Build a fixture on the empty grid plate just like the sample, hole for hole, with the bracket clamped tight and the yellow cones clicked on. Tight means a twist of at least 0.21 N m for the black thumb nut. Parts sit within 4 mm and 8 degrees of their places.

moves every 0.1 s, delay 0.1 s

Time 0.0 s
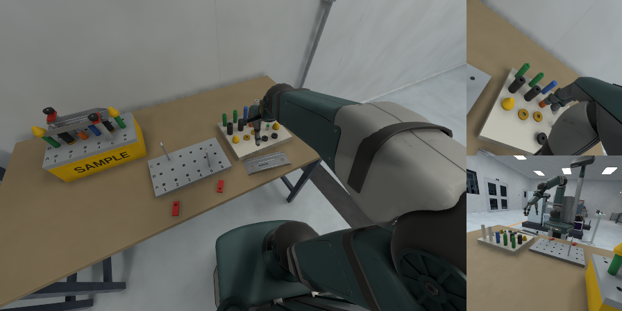C553 R515607360499600500485500599096t515488623i521606624m504606625e536526249 E492553

hold
E508501
E523502
E536502
E534502
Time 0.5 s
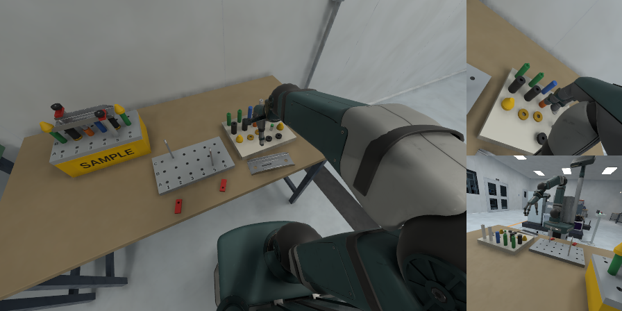C554 R524607358499600500492500600096t515488623i521606624m504606625e538526246 E496554

hold
hold
hold
hold
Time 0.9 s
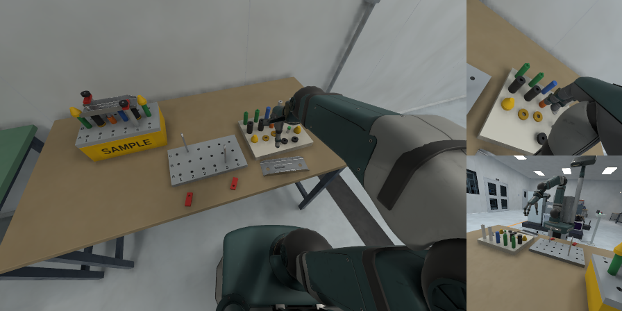C554 R534607355499600500500500600096t515488623i521606624m504606625e539526243 E500554

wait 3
R500499500
R500495500e500495500
R500490500e500490500
R500486500e500484500
R500482500e500481500
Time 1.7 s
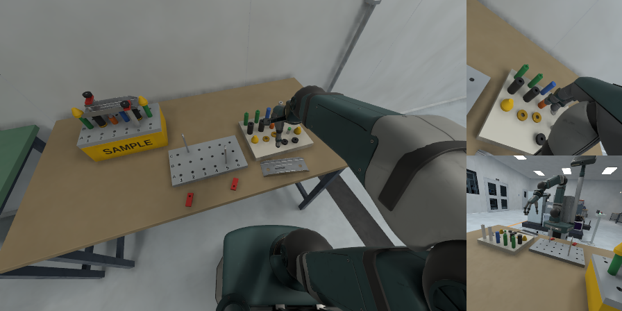C554 R534607355499600500500500600096t515488623i521606624m504606625e539525243 E500554

R500477500e500479499
R500473500e500479498
R500474500e500479499
R500478500e500479500
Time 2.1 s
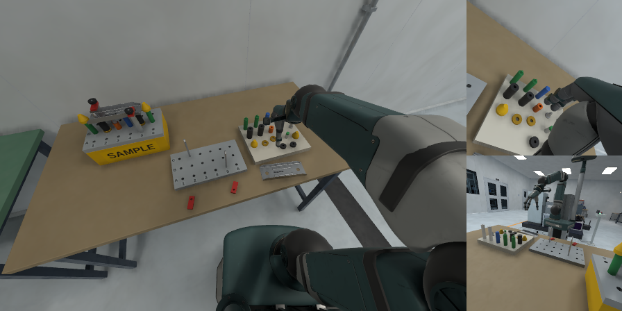C554 R533605355499600500500500600096t515488623i521606624m504606625e539525242 E500554

R500480500e500479500
R500479500e500479500
R500478500e500479500
R500479500e500479500
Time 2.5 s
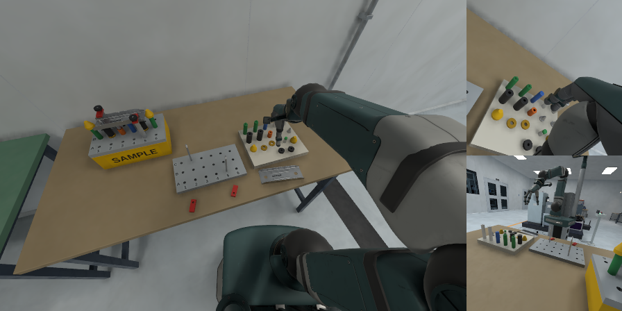C554 R533605355499600500500500600096t515488623i521606624m504606625e539525242 E500554

R500479500e500479500
R500480500e500479500
R501479500e500479500
R501480500e500479500
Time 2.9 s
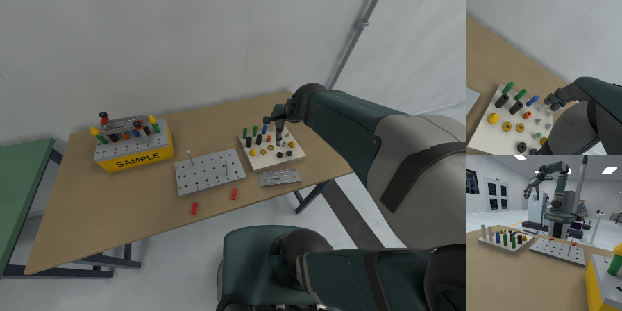C554 R533605355499600500500500600096t515488623i521606624m504606625e539525242 E500554

R500479500e500479500
R500480500e500479500
R500479500e500479500
R500479500e500479500
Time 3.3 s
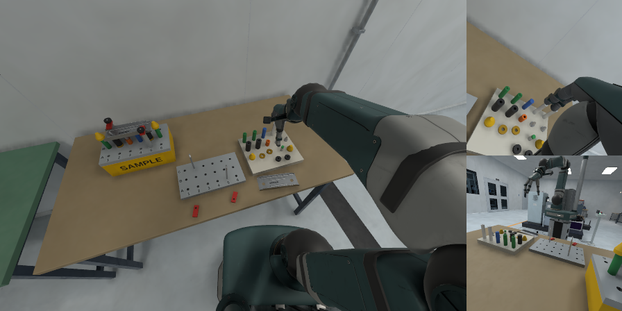C554 R534605355499600500500500600096t515488623i521606624m504606625e539525242 E500554

R500479500e500479500
R500480500e500479501
R500480500e500479500
R500479500e500479500
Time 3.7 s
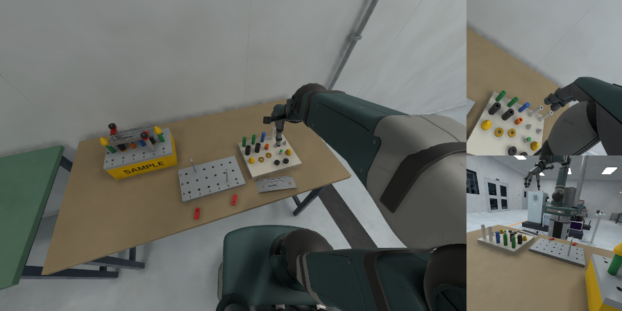C554 R534605355499600500500500600096t515488623i521606624m504606625e539525242 E500554

R500479500e500479500
R500479500e500479500
R500481500e500479501
R500484500e500479502
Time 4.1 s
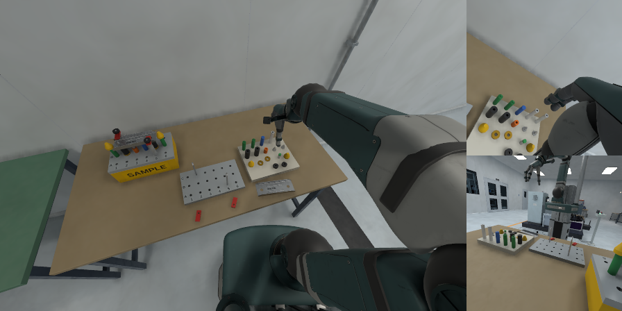C554 R534605355499600500500500600096t515488623i521606624m504606625e539525242 E500554

R500489500e500483502
R500494500e500490501
hold
hold
